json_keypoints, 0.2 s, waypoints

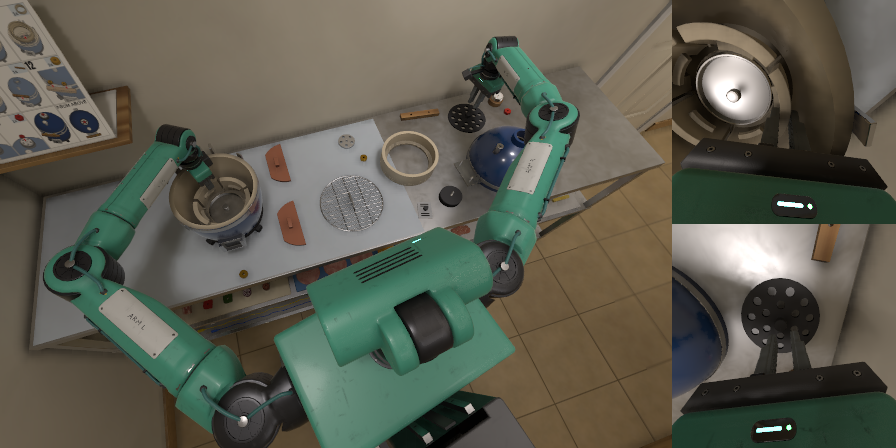R 591 -773 77, 1 0 -100, 100 -1 1, 19. L 716 192 104, 2 0 -100, 97 23 1, 13. Base. Camera 63 87 940, 37 -19 -91, -48 -87 -1
{"right": {"points": [590.6, -773.5, 197.1, 571.9, -773.0, 77.0, 610.8, -773.3, 77.2]}, "left": {"points": [714.0, 192.0, 224.0, 732.1, 195.5, 104.3, 699.7, 187.8, 103.8]}, "base": [0.0, 0.0, 0.000]}

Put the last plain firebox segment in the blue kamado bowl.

{"right": {"points": [590.3, -773.7, 197.1, 571.5, -773.2, 76.9, 610.4, -773.4, 77.2]}, "left": {"points": [712.5, 191.8, 221.0, 724.1, 193.9, 101.2, 704.6, 189.2, 100.9]}, "base": [-0.2, 0.0, 0.000]}
